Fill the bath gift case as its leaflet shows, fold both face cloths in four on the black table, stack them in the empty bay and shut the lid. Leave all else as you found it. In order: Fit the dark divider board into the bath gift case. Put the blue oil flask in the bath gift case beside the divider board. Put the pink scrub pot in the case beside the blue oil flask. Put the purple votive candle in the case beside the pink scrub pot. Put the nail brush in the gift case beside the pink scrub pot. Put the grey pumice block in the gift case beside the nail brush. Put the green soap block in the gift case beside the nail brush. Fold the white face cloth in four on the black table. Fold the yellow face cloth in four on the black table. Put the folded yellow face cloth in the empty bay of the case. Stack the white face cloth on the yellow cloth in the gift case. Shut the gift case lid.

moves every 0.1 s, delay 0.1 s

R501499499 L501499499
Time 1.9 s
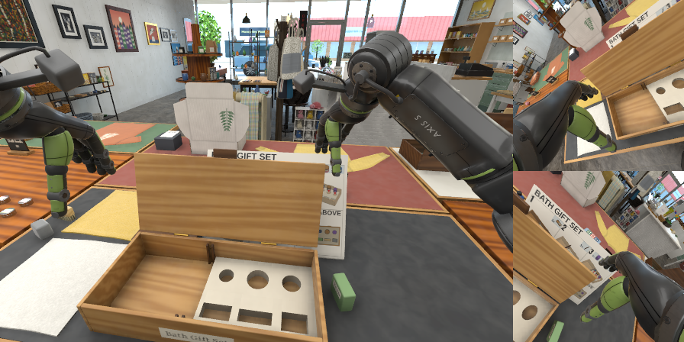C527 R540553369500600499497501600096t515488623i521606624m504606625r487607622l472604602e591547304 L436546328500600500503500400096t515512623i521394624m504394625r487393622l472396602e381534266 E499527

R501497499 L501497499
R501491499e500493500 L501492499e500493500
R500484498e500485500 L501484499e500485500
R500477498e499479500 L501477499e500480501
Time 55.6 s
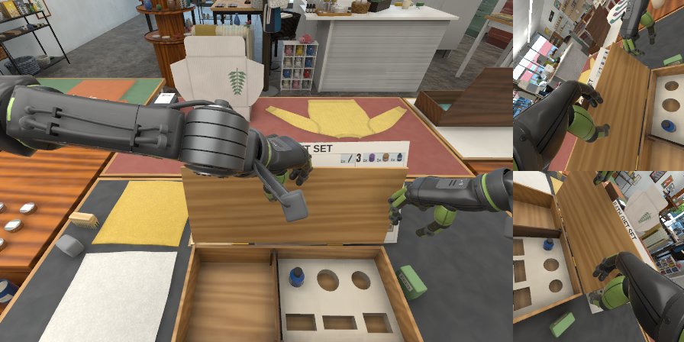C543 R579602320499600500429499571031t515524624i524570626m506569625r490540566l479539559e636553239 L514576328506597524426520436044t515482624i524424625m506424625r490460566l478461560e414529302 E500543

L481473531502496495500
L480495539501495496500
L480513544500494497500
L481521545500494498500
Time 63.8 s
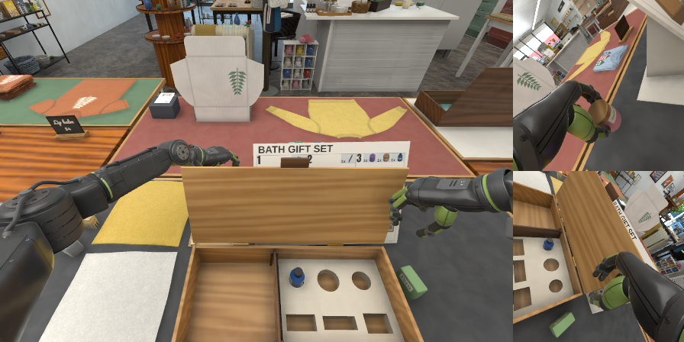C543 R579602319499600500429499571031t515524624i524570626m506569625r490540566l479539559e636553238 L477631393516597516431523431047t515484624i524422625m506423625r490457556l478458551e417573305 E500543

L502448509
L505451492500503500500
L507454475500504500500e479473495
L507456465500504500500e475472492
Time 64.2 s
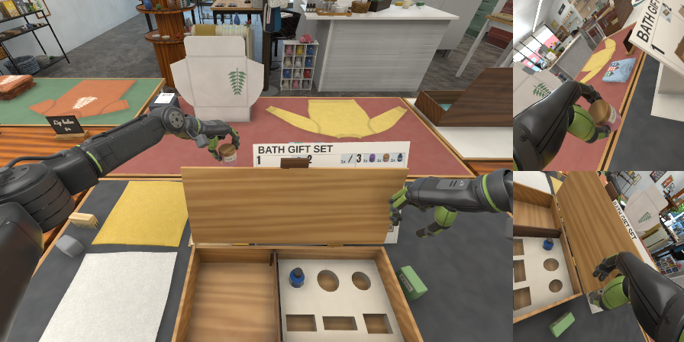C543 R579602319499600500429499571031t515524624i524570626m506569625r490540566l479539559e636553238 L479608391517597515429523434047t515484624i524422625m506423625r490457556l478458551e413562305 E500543

L507458462500504500500e477476490
L508460462500504500500e481478491
L509458464500504500500e485478491
L509460463499504501500e488477491
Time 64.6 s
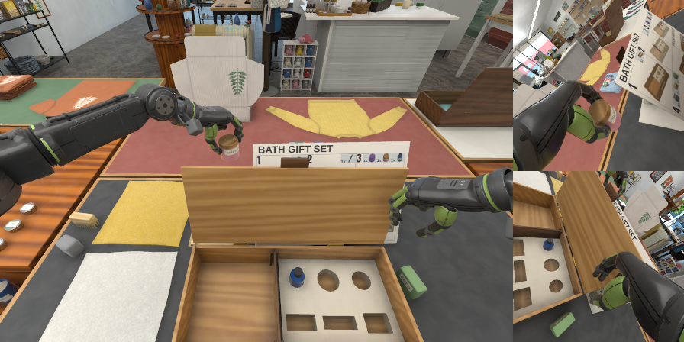C543 R580602319499600500429499571031t515524624i524570626m506569625r490540566l479539559e636553239 L483593378518597515425523438047t515484624i524422625m506423625r490457556l478458551e404552300 E500543

L509459463499505500500e489479491
L509459462499505500500e492480492
L509457463499504500500
L508460463499504500500
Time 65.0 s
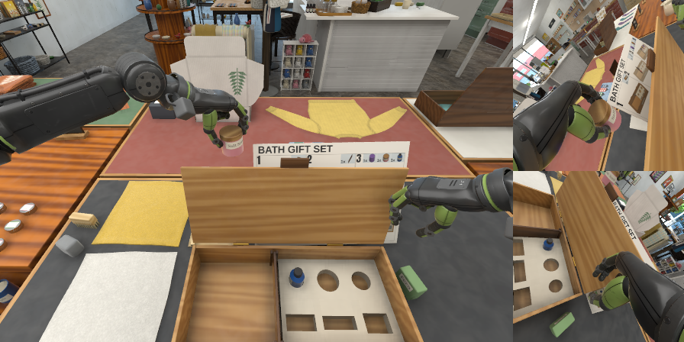C543 R580602320499600500429499571031t515524624i524570626m506569625r490540566l479539559e636554238 L487575362518597514421522442047t515484624i524422625m506423625r490457556l478458551e399542296 E500543

L509459463499505500500
L512465460499505501500
L517476459498505502500e504481498
L524496460498505503500e509486503
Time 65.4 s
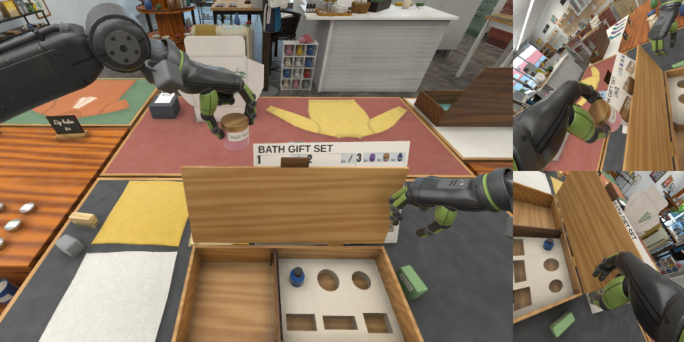C543 R580602320499600500429499571031t515524624i524570626m506569625r490540566l479539559e636553239 L494559343517598511417520448047t515484624i524422625m506423625r490457556l478458551e399534294 E500543

L529516463497506504500e513493508
L530528466497505505500
L530532469497505505500
L530533470497505505500
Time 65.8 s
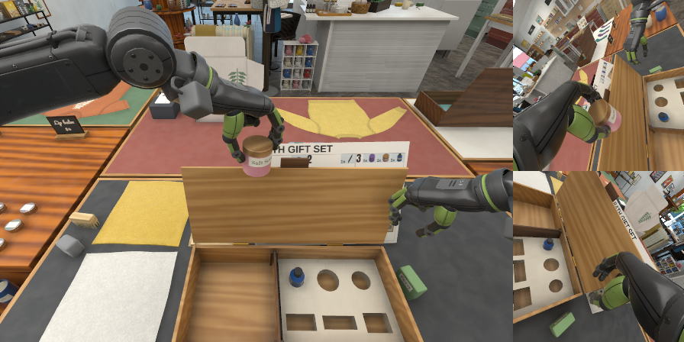C543 R580602320499600500429499571031t515524624i524570626m506569625r490540566l479539559e636554239 L505567330511599507413513453047t515484624i524422625m506423625r490457556l478458551e406532299 E500543

L529534471498504504500
L529535473498503503500
L530536476499501502500
L530539482501498499500
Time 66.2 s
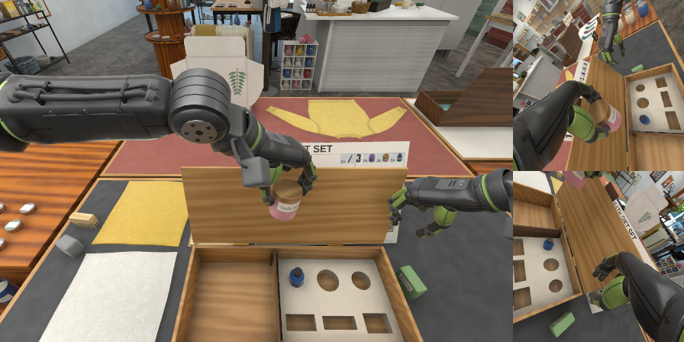C543 R579602320499600500429499571031t515524624i524570626m506569625r490540566l479539559e636554239 L518583319505600502410506458047t515484624i524422625m506423625r490457556l478458551e419535306 E500543

L530541487502495497500
L529542491503493495500
L530542494504492494500e531537512
L530542495504491493500e533542509
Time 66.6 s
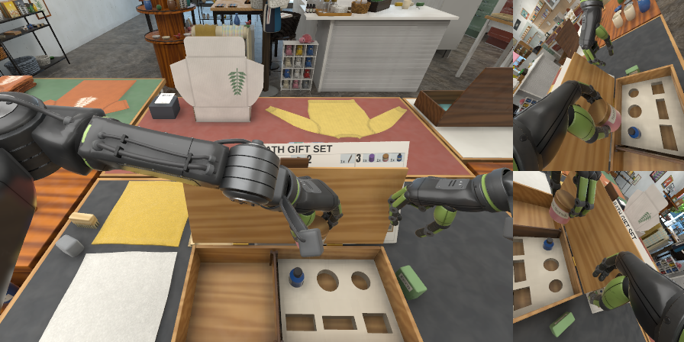C543 R579602320499600500429499571031t515524624i524570626m506569625r490540566l479539559e636553239 L532602314510599506414512451047t515484624i524422625m506423625r490457556l478458551e432548312 E500543

L529542495504491493500
L524541495503493494500
L518538497503495496500
L508534499502496498500e513531495
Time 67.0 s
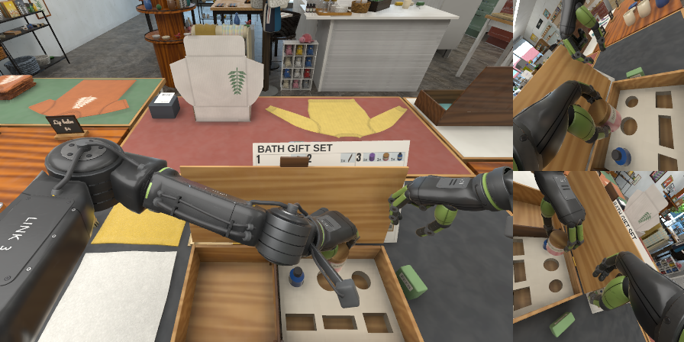C543 R579601320499600500429499571031t515524624i524570626m506569625r490540566l479539559e635553239 L544620312518598512421521442047t515484624i524422625m506423625r490457556l478458551e443567312 E500543

L501528499e505522495
L499519500e503515496
L498511500e501508498
L499503499
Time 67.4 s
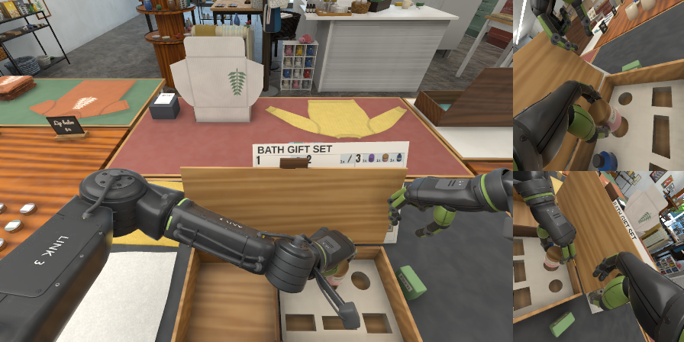C543 R579602320499600500429499571031t515524624i524570626m506569625r490540566l479539559e636554239 L546631312518597514423523441047t515484624i524422625m506423625r490457556l478458551e445574311 E500543

L499500499
hold
hold
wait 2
L498498500
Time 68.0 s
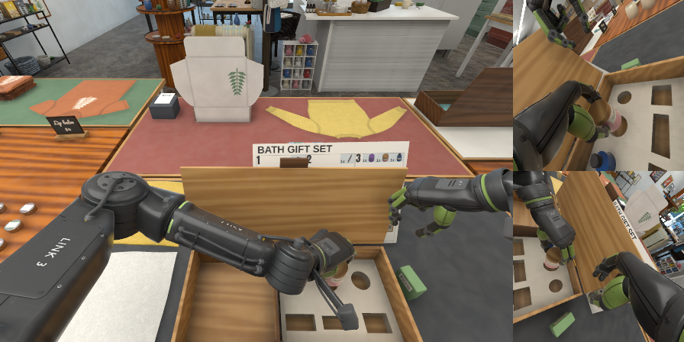C543 R579602320499600500429499571031t515524624i524570626m506569625r490540566l479539559e636554239 L546632312518597514423523441047t515484624i524422625m506423625r490457556l478458551e445575311 E500543

hold
hold
L499500499
L499503499
L500506500500500501500
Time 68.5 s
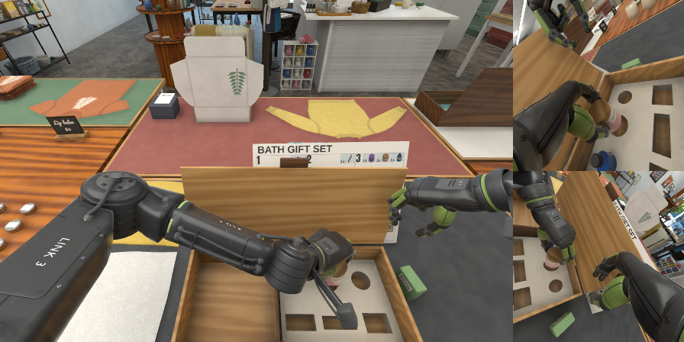C543 R579602320499600500429499571031t515524624i524570626m506569625r490540566l479539559e636554239 L546632312518597514423523441047t515484624i524422625m506423625r490457556l478458551e444575311 E500543

L500508500
L499509499
L499509499501500501500
L499506499
